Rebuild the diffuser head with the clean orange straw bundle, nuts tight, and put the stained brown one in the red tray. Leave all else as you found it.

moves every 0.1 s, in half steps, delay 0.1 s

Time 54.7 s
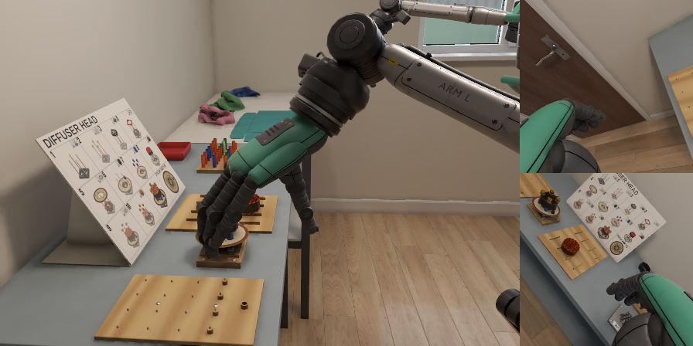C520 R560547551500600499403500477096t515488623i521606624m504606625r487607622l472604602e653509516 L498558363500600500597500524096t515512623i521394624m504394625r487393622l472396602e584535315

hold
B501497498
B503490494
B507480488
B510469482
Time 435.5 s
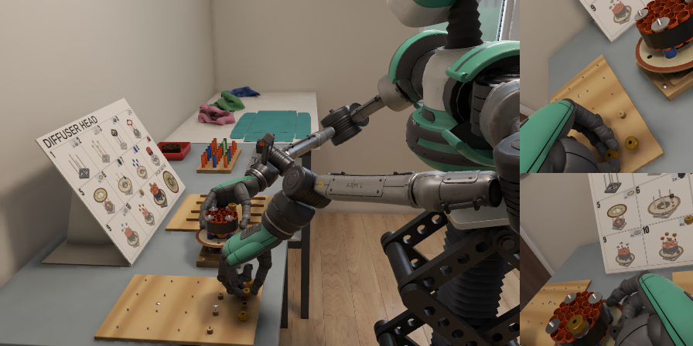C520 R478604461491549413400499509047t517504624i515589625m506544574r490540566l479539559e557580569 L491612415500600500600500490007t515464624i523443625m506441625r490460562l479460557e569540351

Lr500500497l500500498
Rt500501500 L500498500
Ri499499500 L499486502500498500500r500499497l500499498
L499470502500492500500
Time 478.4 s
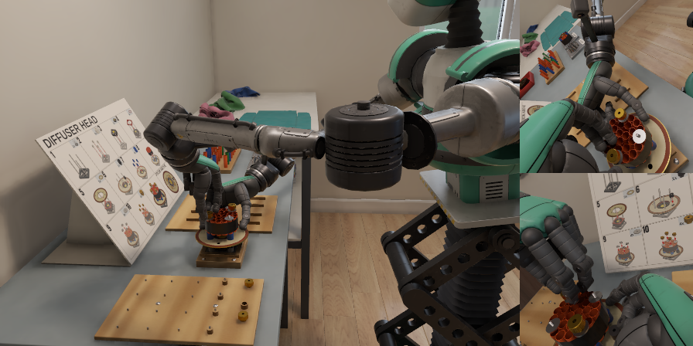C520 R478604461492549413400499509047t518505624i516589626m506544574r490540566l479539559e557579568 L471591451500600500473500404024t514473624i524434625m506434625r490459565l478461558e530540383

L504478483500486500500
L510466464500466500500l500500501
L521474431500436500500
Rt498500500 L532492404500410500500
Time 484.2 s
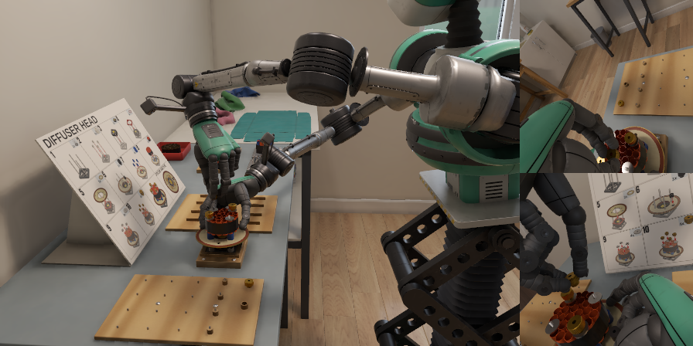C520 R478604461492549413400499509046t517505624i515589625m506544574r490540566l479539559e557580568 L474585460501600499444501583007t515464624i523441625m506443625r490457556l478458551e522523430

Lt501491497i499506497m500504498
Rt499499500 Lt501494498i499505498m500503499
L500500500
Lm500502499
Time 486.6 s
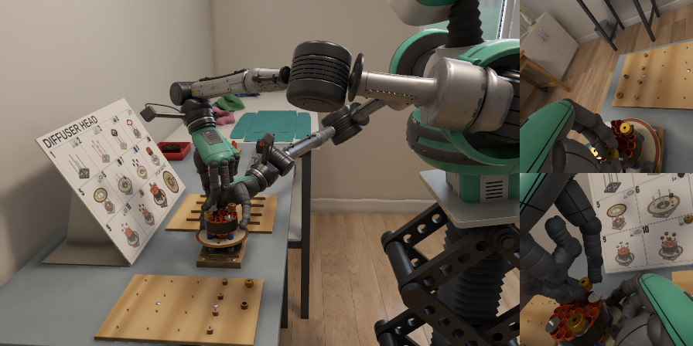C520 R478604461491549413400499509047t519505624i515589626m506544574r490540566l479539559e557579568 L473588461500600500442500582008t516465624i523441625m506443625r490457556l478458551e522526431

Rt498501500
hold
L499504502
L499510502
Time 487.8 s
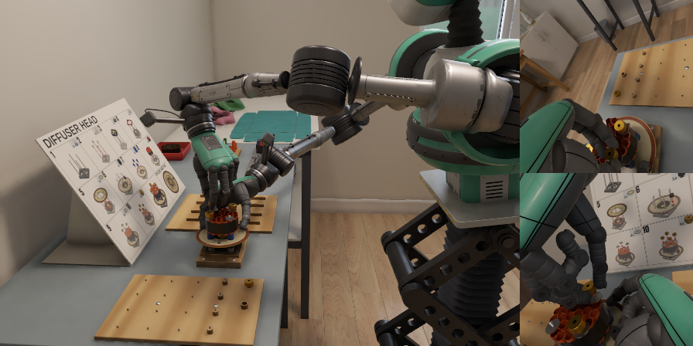C520 R478604461492549413400499509047t517505624i515589625m506544574r490540566l479539559e557579568 L473590461500600500442500582007t515465624i523442624m506443624r490457556l478458551e522527432

hold
hold
Ri498498501 L500504500500550500500e501472480
L500504500500600500500
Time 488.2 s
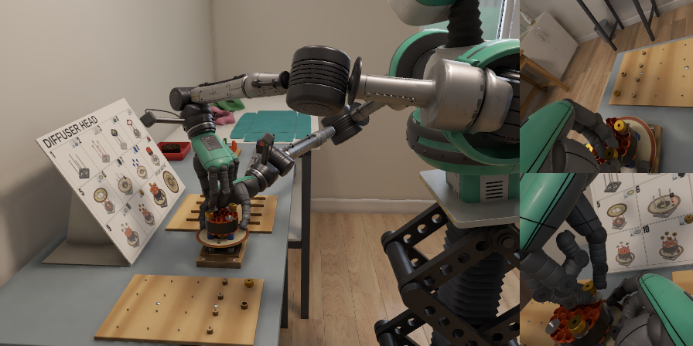C520 R478604461492549413400499509047t517505624i515589625m506544574r490540566l479539559e557579568 L473591461500600500444500583007t515465624i524442624m506444624r490457556l478458551e522527431

Rt499501500 L503502497498624499500e506438440
L501502496500626497500
Rt499500500i498499500 L501502496500624497500i499504499m500505498e511462412
L501500496500624500500m500504498
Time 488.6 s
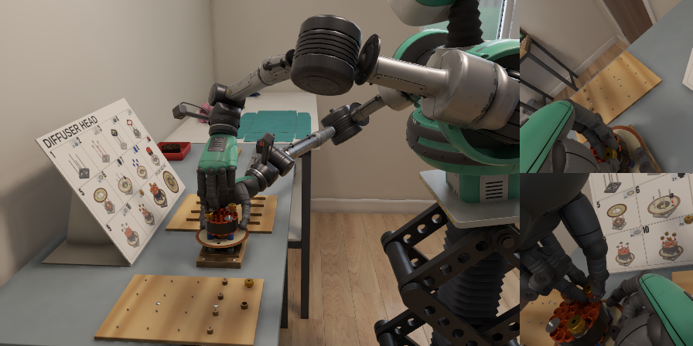C520 R478604461492549413400499509046t517505624i515588626m506544574r490540566l479539559e557579568 L473591461501600500538500593005t515464623i524442624m506444624r490457556l478458551e524515416

Rt498500500 L500498494500624500500
L498498493500626500500t500488496i499506498m500503499e531480392
L497498495501626498500
Rt497499500 L497498495503622500500e541504393
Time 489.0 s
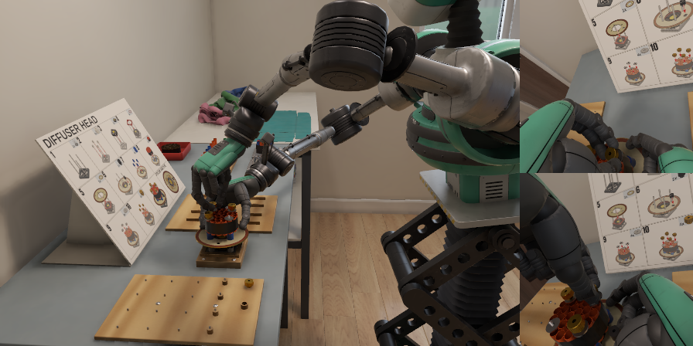C520 R478604461492549413400499509046t517505624i515589626m506544574r490540566l479539559e557579568 L473591460501600499592500539007t516465624i524441625m506445624r490457556l478458551e527512400

Ri498499499 L497498495503614500500
L498498496502606501500e534516429
L495498496502596501500
L494498498503584500500
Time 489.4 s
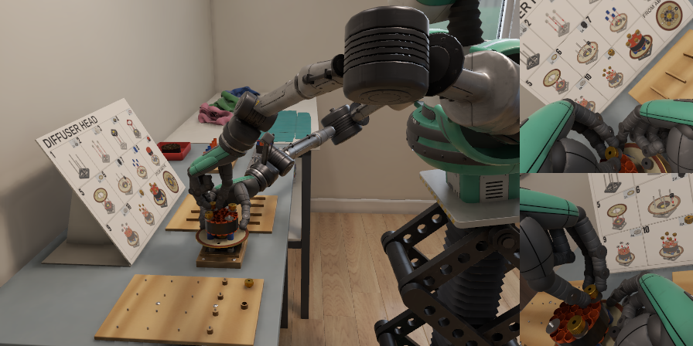C520 R478604461492549413400499509046t517505624i515588625m506544574r490540566l479539559e557579568 L473591460500600499589499454007t516464624i524440625m506444625r490457556l478458551e536515380

L494498498503574500500
Ri499500500 L496498499503572500500e498556480
Rt498499500 L494498500503576500500e492582485
L496500499501580498500t498488496i498508498
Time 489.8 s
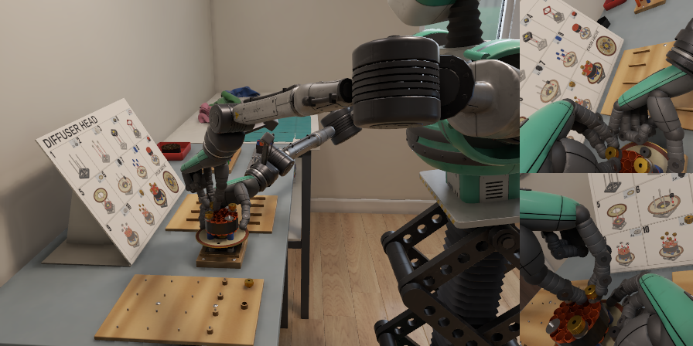C520 R478604461492549413400499509046t517505624i515589625m506544574r490540566l479539559e557579568 L473591460500600499552499415007t516464624i524440625m506444625r490457556l478458551e536525376

L496500499501586498500
L494500500501600498500
Rt499499499 L496500502501612498500
L496500502501620498500
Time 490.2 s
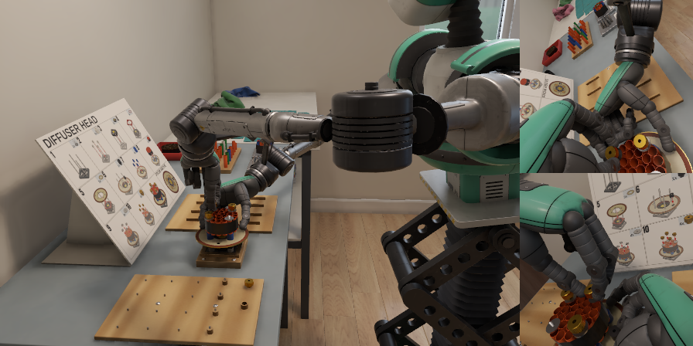C520 R478604461492549413400499509046t517505624i515589625m506544574r490540566l479539559e557579568 L472591460500600499485499401007t515463624i524440626m506444625r490457556l478458551e529536385

L497500503500624500500e450512628
Rt499499500 L497502503498626499500
Ri498500501 L500500503498618499500
L500498503498576499500
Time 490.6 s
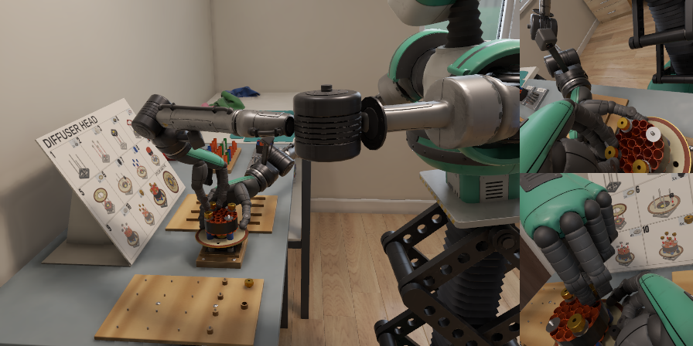C520 R478604461492549413400499509047t518504624i515589625m506544574r490540566l479539559e557579568 L472591461500600501415500447007t515463624i524440626m506443625r490457556l478458551e521539412

L500498500498530499500
hold
Rt499500500 Lt499491497
Ri498500499 L500500500t499495498i499505498m500502499
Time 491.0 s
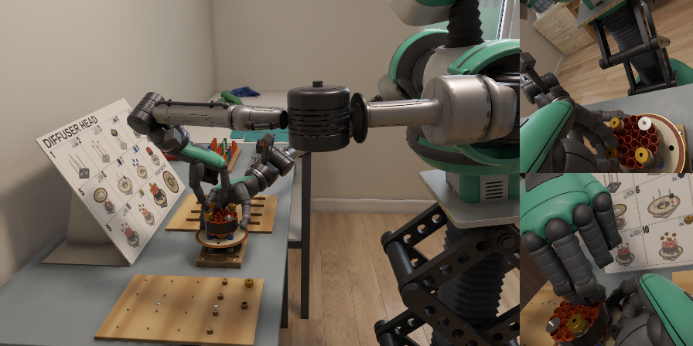C520 R478604461491549413400499509047t517504624i515589626m506544574r490540566l479539559e557579568 L472591461500600501409501459007t515464624i524440626m506443625r490457556l478458551e520539418

Rt499501501 Lt500498500i500502500m500501500
Lt501500500i500499500m500499500
Lt500501500i500498500m500498500
Rt499501500 Li500498500m500498500
Lt500502500i500497500m500497500
Lt500504500i500496500m500494500r500501501l500501501
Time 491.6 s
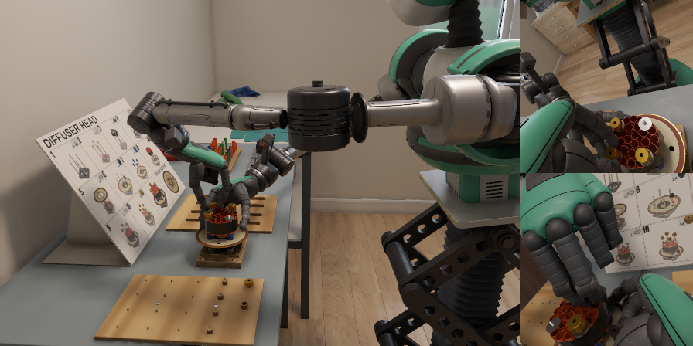C520 R478604461492549413400499509047t518505625i515589625m506544574r490540566l479539559e557579568 L472591461500600500409500459011t515466624i524438626m506441625r490457556l478458551e520539418

Lt500504500m500493500r500500503l500500503
Ri498499499 Lt500504500i500498500m500495500r500501505l500501504
Lm500498500r500504505l501503504
L500500500500492500500r500502506l501502505
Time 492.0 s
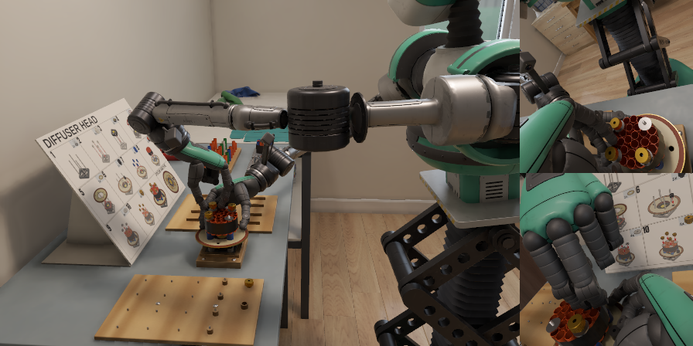C520 R478604461492549413400499509047t518505625i515589625m506544574r490540566l479539559e557579568 L472591461500600500409500459021t515470624i524435626m506435625r490457559l478459554e520539418

L498500499500452500500r500500503l500500503e504494436
Ri498499500 L498498496499406502500r500499503l500500503
L500498494500380500500r500500502
Ri498499501 L501496496503374500500e545490360
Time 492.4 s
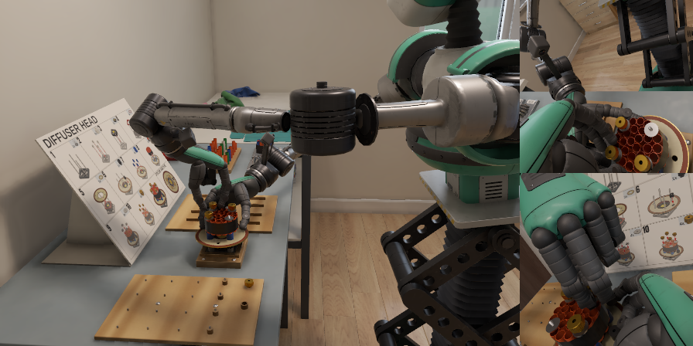C520 R478604461492549413400499509047t518505625i515589625m506544574r490540566l479539559e557580568 L472591461500600499427499432021t515471624i524435626m506435625r490459564l478460558e522538406

L503498497503376500500
Rt498500499 L503496500502380501500r500501501e550468403
L502498501502394501500e545452431
L502498501504408501500
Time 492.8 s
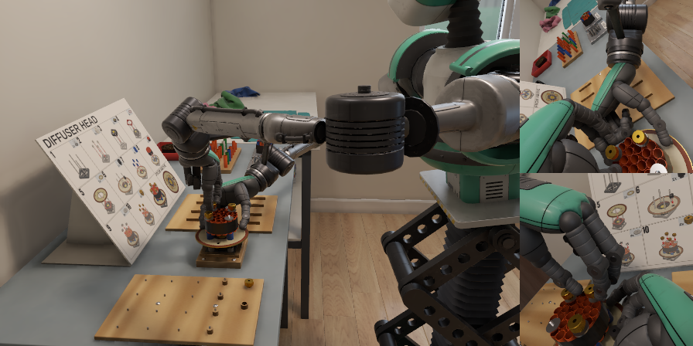C520 R478604461491549413400499509046t518505624i515589626m506544574r490540566l479539559e557579568 L472591460500600498505498400021t515471624i524435626m506435625r490460565l478461559e531534381

Rt499499500 L502498501503418503500
L503502500502420501500e515450492
L500498500500422500500e504444508
L500498500501422498500e498452521
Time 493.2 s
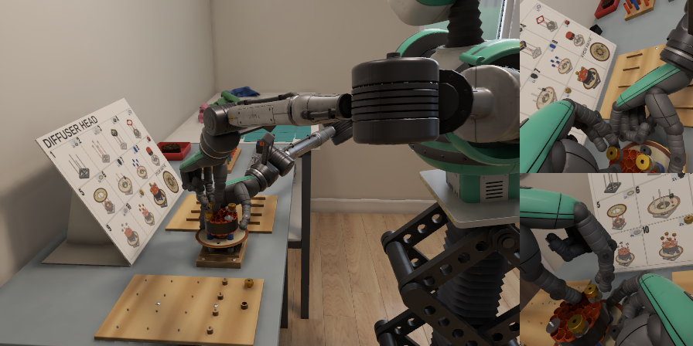C520 R478604461491549413400499509046t517505624i515589626m506544574r490540566l479539559e557579568 L472591460500600499562500422021t515471624i524435626m506435625r490460566l478461559e537524375

Ri499499499 L500498500500416500500
L500502500500408500500e481476541
Rt500501500 L497500500500398500500
L496500502498388499500e463480581
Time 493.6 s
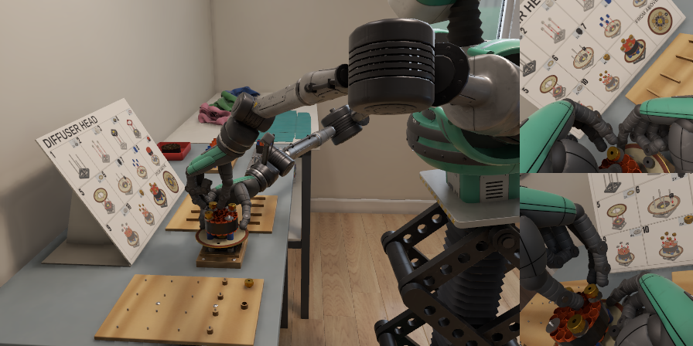C520 R478604461491549413400499509047t518505624i515589625m506544574r490540566l479539559e557579568 L473591460500600500595500470021t515471624i524435626m506435625r490460566l478461559e535516381

Ri498499500 L497498503497378500500
L500498503497374500500e461496608
Rt499500501 L503504503498374499500
Rt498499501 L500502503498374499500
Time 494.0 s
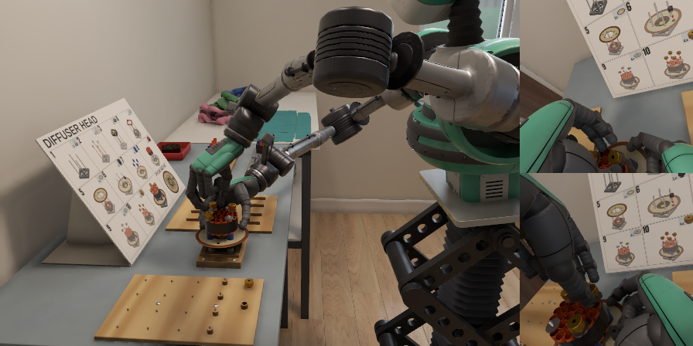C520 R478604461491549413400499509046t518506624i515589625m506544574r490540566l479539559e557579568 L472590460500600501580500560022t515471624i524435626m506435625r490460566l478461559e525515404

L500502503498374499500e477538598
Rt497499500i498499501 L503502503498374499500
L504502501498374499500t500497501i500505500m500502501
Rt497499499 L503504500500374500500t500496500i500506499m500504500e495550571
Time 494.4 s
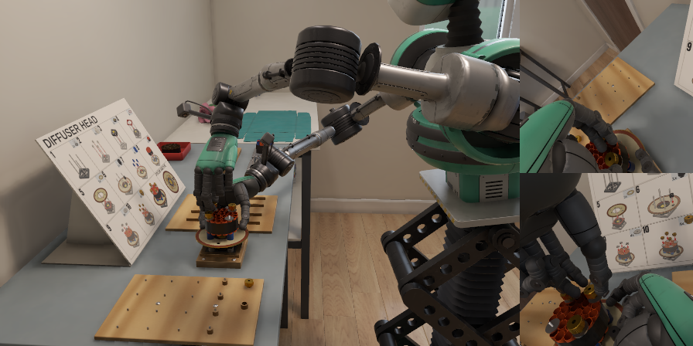C520 R478604461492549413400499509046t518505625i515589625m506544574r490540566l479539559e557579568 L472590460499600500515500599022t515471624i524435626m506435625r490460566l478461559e522521418

Rt496499499 L502502501500386500500t500496500i499506499m500505500
L500500500500430500500t500495500i499504500m500505500e502520535
Ri498500499 Lt501496499i499501500m500501500
Rt496499500 L498498499t501492497i500503499m500502498r500499498l501500499
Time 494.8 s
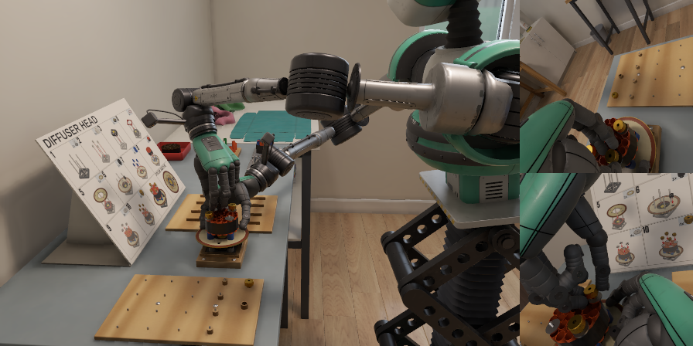C520 R478604461491549413400499509046t517504624i515588626m506544574r490540566l479539559e557580568 L473591461500600499442501582012t514468625i523441625m506440625r490460566l478461559e521529430

Lt502487495i499505498m500503497r500500497l501500497
L498502499500512500500t502486495m500504498
L500500497500554500500t502487496i499505498r500500497
L498500496500598500500r500500497l501500498
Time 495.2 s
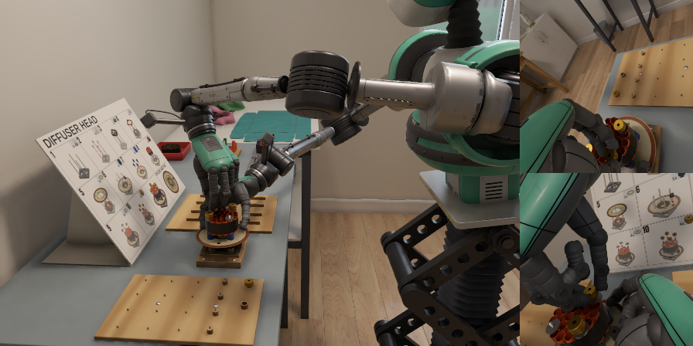C520 R478604461492549413400499509047t517504624i515588625m506544574r490540566l479539559e557580568 L473591461500600500445500583009t514466623i523442625m506442623r490460564l479461557e521529430

Ri498501500 L498500496501620498500l501499498e507442436
L498500496501624498500r500500497l500499498
L498498496500626500500l500500498
L498500496500626500500e519458412
